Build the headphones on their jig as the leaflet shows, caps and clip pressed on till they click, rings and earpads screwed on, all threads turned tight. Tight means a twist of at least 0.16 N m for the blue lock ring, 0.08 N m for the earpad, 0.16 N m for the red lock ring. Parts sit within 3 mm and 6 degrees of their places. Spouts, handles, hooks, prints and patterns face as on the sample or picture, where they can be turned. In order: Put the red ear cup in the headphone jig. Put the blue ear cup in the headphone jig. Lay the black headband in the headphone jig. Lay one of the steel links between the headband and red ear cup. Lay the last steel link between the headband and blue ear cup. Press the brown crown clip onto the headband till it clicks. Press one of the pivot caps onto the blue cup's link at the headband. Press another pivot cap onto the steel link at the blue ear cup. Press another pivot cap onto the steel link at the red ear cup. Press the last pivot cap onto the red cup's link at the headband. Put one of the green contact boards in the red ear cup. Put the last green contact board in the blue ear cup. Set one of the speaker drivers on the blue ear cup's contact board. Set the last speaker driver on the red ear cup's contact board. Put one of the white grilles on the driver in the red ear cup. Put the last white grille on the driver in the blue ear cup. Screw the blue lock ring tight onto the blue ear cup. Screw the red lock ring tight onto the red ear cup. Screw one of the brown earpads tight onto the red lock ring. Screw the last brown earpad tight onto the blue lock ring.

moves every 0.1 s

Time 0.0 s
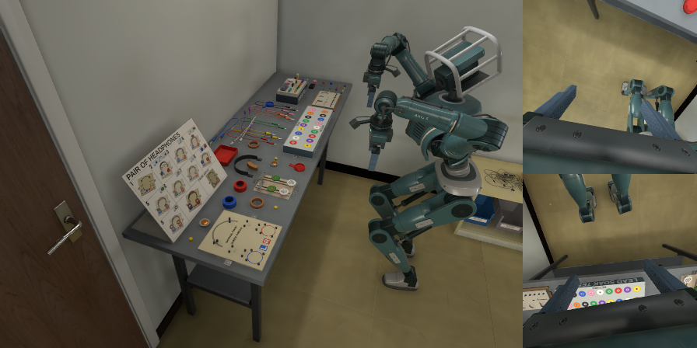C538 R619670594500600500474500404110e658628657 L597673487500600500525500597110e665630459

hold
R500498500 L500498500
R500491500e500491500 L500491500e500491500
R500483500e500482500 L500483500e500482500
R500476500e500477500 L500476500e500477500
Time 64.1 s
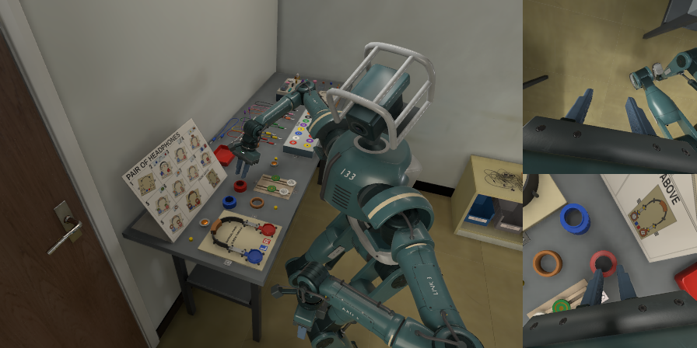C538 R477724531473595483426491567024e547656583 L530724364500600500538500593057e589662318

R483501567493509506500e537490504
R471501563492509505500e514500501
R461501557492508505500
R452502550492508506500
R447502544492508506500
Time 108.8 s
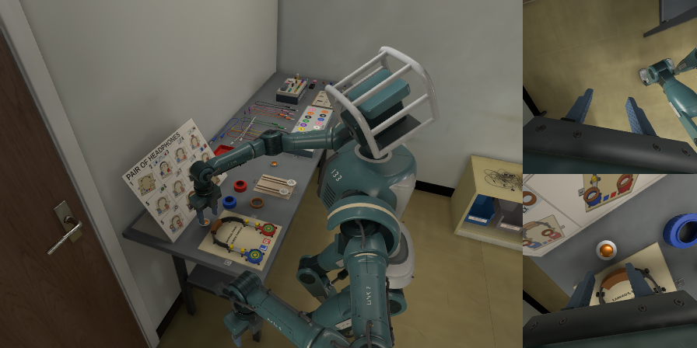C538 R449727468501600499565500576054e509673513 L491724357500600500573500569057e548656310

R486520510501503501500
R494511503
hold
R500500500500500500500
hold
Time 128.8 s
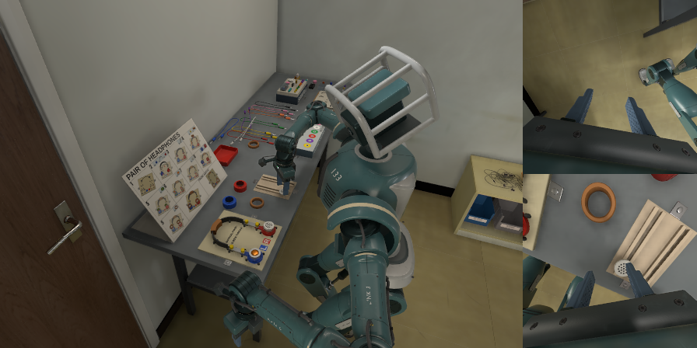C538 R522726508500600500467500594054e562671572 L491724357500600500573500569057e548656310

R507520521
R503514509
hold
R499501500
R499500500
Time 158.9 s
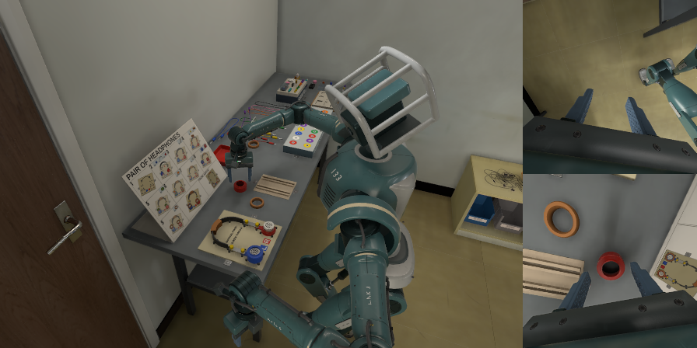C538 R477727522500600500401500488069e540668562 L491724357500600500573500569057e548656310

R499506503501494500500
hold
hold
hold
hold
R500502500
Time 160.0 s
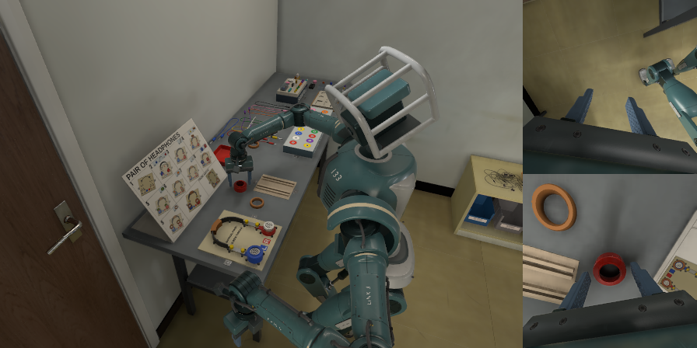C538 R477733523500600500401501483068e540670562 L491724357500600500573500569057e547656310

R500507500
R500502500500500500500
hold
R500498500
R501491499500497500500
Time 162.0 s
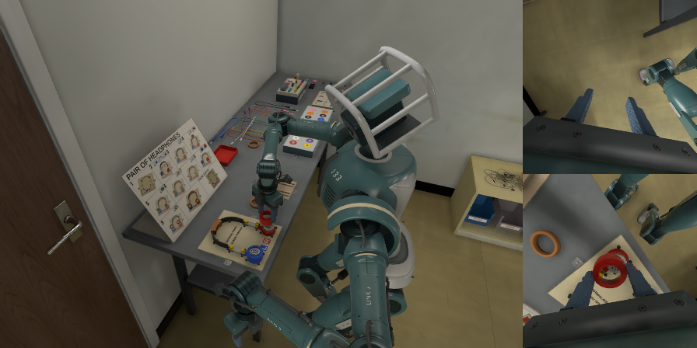C538 R505721463500600501571500430055e517667538 L491724357500600500573500569057e547656310

R506500487500486500500
R502500495
hold
R500500500
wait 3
R500500501
hold
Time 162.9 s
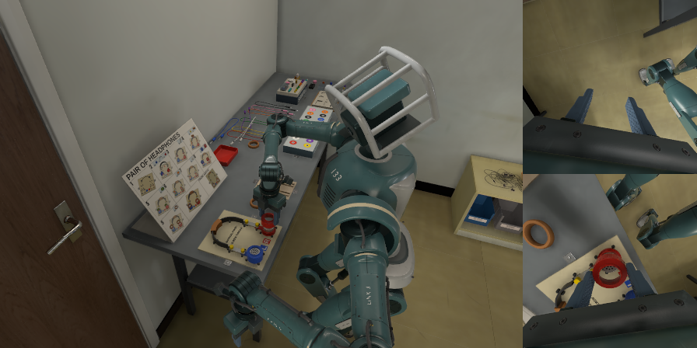C538 R506721461500600501576500435055e516667535 L491724357500600500573500569057e547656310

hold
hold
R499503500499500500500
R499506500
R500509500
R500510500
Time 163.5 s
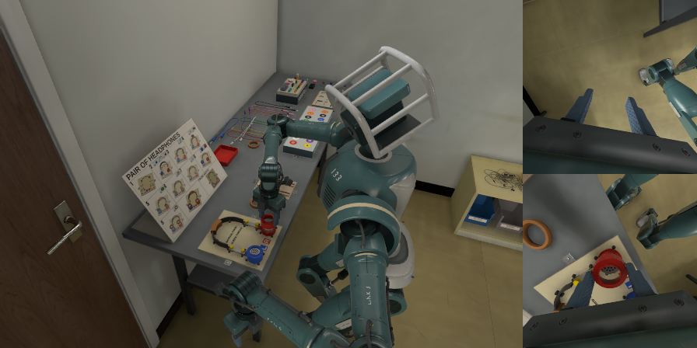C538 R506724461500600500576500435055e516668535 L491724357500600500573500569057e547656310

R500511500
R500511500
R500511500
R500509500
R500506500
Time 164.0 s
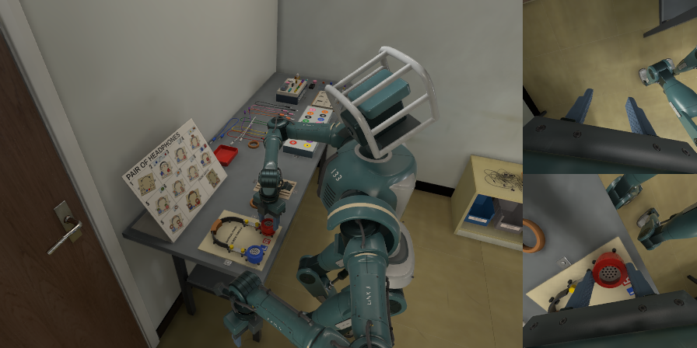C538 R506729461501600500576499435055e517671535 L491724357500600500573500569057e547656310

hold
hold
R500503500500523500500
R500503500500546500500
R500503500500557500500
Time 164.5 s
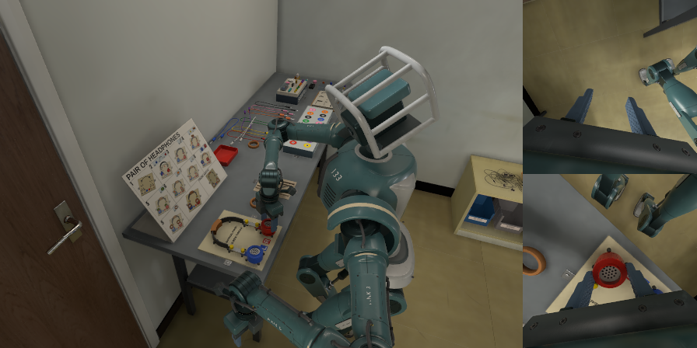C538 R506729461500600500544500410055e517673535 L491724357500600500573500569057e547656310

R500503501500558500500
R500502501500558499500
R500502500500558499500
R500502500500559499500
R500502500500559499500
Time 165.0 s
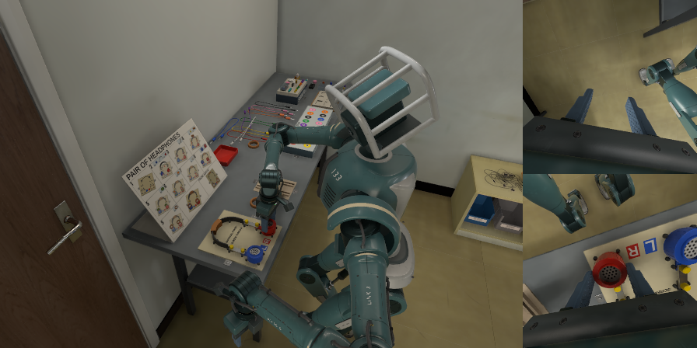C538 R506729461500600500446500416055e518677535 L491724357500600500573500569057e547656310

R500502501500558499500
R500502501500559499500
R500502501500559500500
R500502501500559499500
R500502500500558499500
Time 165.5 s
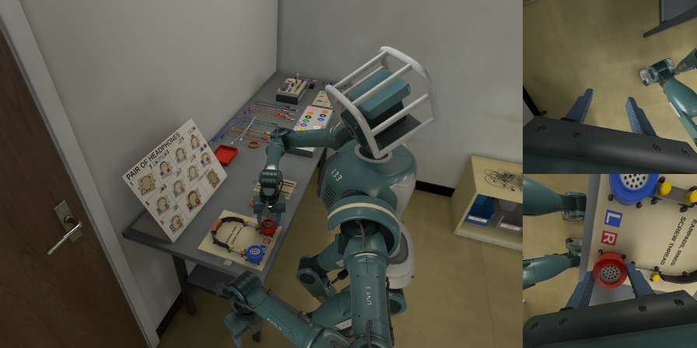C538 R506729461500600500400500504055e520683534 L491724357500600500573500569057e547656310

R500502500500559499500e502507499
R500502500499558499500e501501500
R500502501499559499500
R500502501499558499500e501502500
R500502501500559499500e499499500
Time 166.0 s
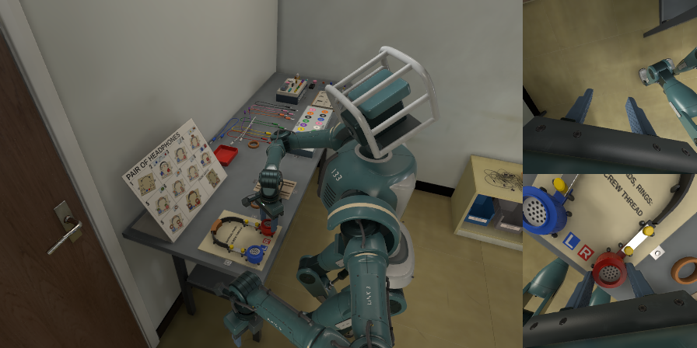C538 R506729461500600500452500588055e520685534 L491724357500600500573500569057e547656310

R500502500500559499500
R500502500500559499500e500499500
R500502500499559499500
R500502500499558499500e502504501
R500502500499558499500e500499501
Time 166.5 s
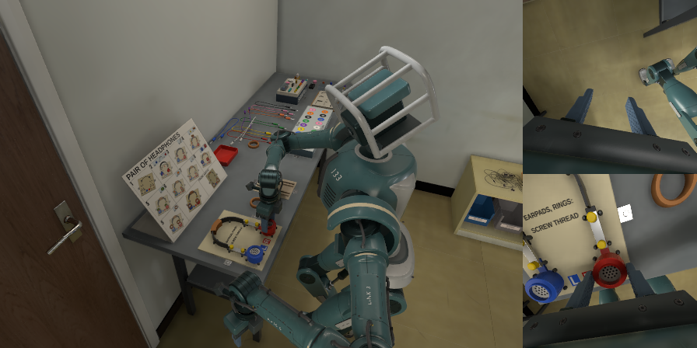C538 R506729461500600500552500585055e520686534 L491724357500600500573500569057e547656310

R500501500500558500500
R500501501500559500500e502505500
R500501501499555500500
R500501501499535500500
R500501501500514500500
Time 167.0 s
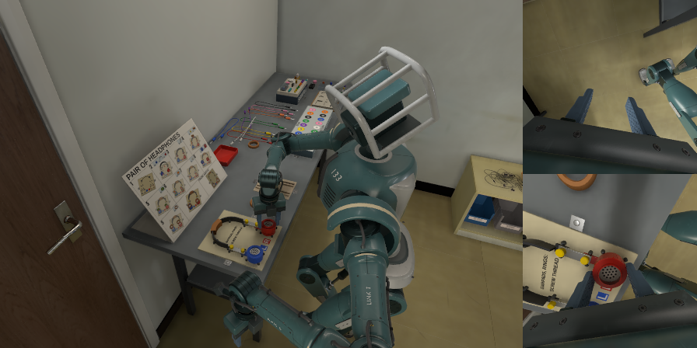C538 R506729461500600499598500520055e521688534 L491724357500600500573500569057e548656310

hold
hold
R500501501500500500510
R500501501500500500509
R500501500
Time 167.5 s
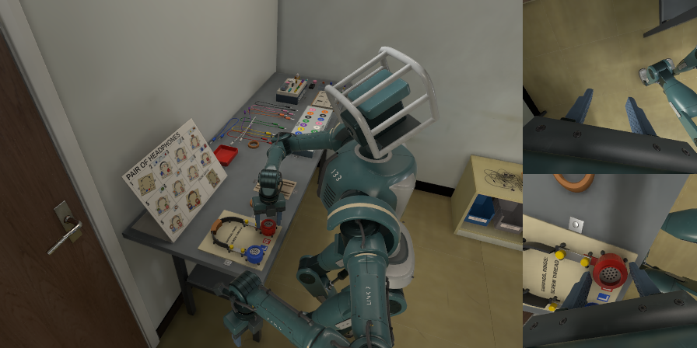C538 R506730461500600499598500519065e521688534 L491724357500600500573500569057e548656310

hold
R500500499500496500500
R500499500501476500500
R500498500501454500500
R500498500500442501500
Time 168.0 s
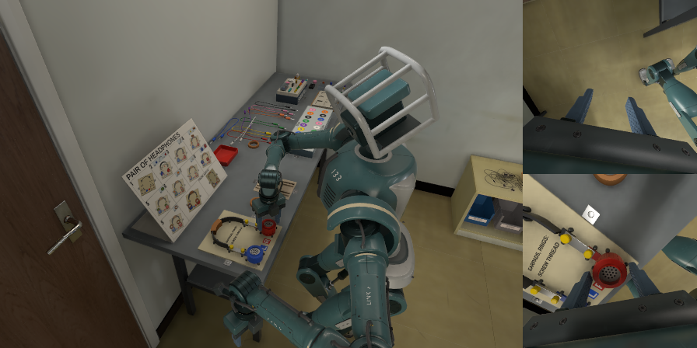C538 R506729461500600500581500559064e520686534 L491724357500600500573500569057e548656310

R500499500500439501500
R501500500500440500500
R500500500500440500500
R500500500500440501500
R500500500500439501500
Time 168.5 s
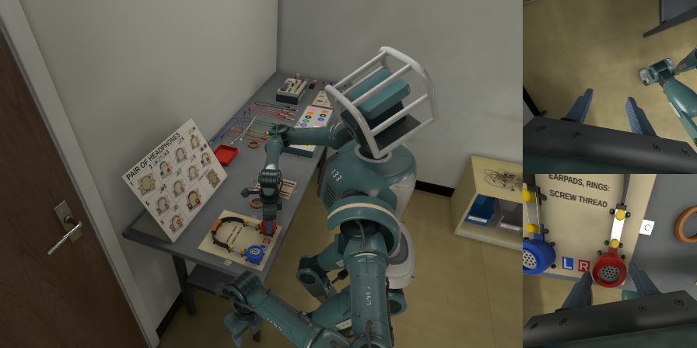C538 R506729461500600500486500599064e519679535 L491724357500600500573500569057e548656310

R500500500500440501500
R500500500500439500500
R500500500501439500500
R500500500500439501500
R500500500500439501500
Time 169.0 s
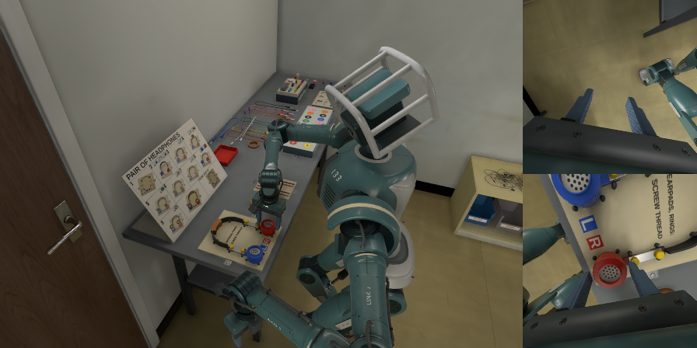C538 R506729461500600500406500534064e517674535 L491724357500600500573500569057e548656310

R500500500500440500500
R500500500500440500500
R500500500500440501500
R501500500500439501500
R500500500501439500500
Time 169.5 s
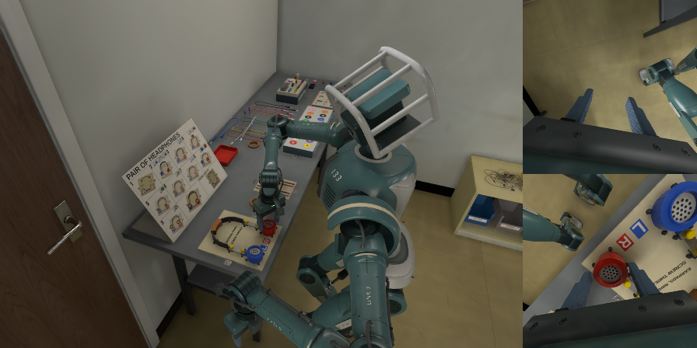C538 R506729461500600500427500432064e516670535 L491724357500600500573500569057e547656310

R500500500501440500500
R500500500500440500500
R500500500500439501500e499490501
R500500500500439501500
R500500500500440500500
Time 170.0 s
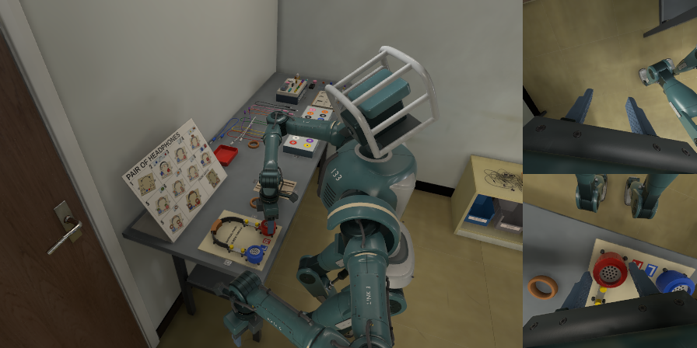C538 R506729461500600500526500403064e516665535 L491724357500600500573500569057e547656310

R500500500500439500500
R500500500500439500500
R500500500501443501480
R500500500501464501500
R500500500500486500500
